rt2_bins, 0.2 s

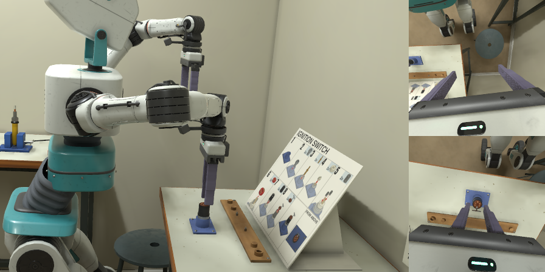R 375 -259 90, 0 0 -100, 10 99 0, 42. L 402 180 297, 0 0 -100, 0 100 0, 128. Base. Camera 14 -1449 540, 27 94 -22, 96 -25 8

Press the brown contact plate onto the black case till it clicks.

0 132 127 128 128 128 128 172 128 128 128 128 128 128 0 128 128 128
